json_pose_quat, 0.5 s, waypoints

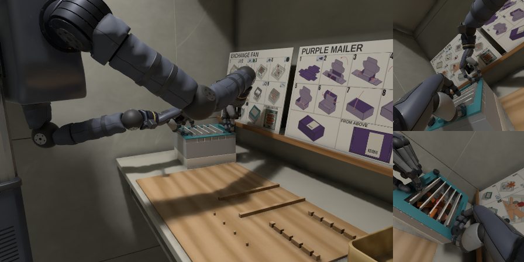R 648 -184 942, 0 -1 -100, 51 86 -1, 19, tips 14 30 124, 24 64 125, 6 64 125, -10 41 66, -22 39 59. L 524 -83 945, 70 -21 -69, -66 19 -73, 11, tips 15 -29 124, 15 -66 125, 6 -44 74, -10 -40 66, -21 -40 59. Base. Camera -275 -886 1189, 71 67 -22, 69 -73 -3
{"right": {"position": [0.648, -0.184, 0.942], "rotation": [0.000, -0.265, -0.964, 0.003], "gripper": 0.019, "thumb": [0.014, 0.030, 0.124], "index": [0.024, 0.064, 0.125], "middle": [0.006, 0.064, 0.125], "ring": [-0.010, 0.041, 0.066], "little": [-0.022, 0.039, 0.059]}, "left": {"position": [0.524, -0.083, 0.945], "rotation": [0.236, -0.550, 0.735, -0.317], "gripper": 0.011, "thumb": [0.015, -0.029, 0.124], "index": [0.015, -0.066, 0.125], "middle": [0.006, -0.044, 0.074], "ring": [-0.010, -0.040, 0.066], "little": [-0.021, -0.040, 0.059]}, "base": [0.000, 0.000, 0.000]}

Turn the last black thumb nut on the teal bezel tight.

{"right": {"position": [0.649, -0.183, 0.940], "rotation": [-0.001, -0.730, -0.684, 0.001], "gripper": 0.003, "thumb": [0.016, 0.040, 0.121], "index": [0.023, 0.057, 0.123], "middle": [0.006, 0.057, 0.123], "ring": [-0.010, 0.041, 0.061], "little": [-0.021, 0.040, 0.056]}, "left": {"position": [0.524, -0.082, 0.936], "rotation": [0.234, -0.552, 0.737, -0.312], "gripper": 0.030, "thumb": [0.014, -0.009, 0.126], "ring": [-0.010, -0.040, 0.065]}}
